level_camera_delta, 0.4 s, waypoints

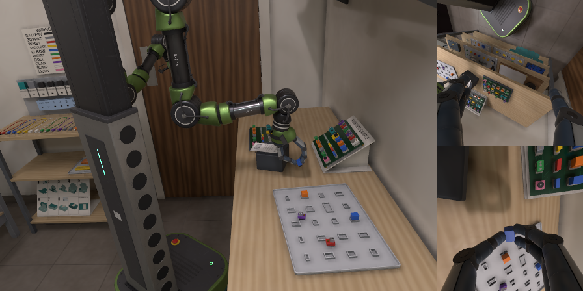R 237 584 1007, 46 89 -4, 88 -46 -11, 11, tips 0 -15 145, 12 13 146, -12 13 146. L -222 408 1569, 36 88 -31, -6 35 93, 126, tips 0 75 145, 12 -74 147, -12 -74 147. Base. Camera 679, -4 44 90, 99 10 0

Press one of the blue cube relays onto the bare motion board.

R474463635533588525489t500509497i500493498m500492497 L500500500500500500500 B500500500
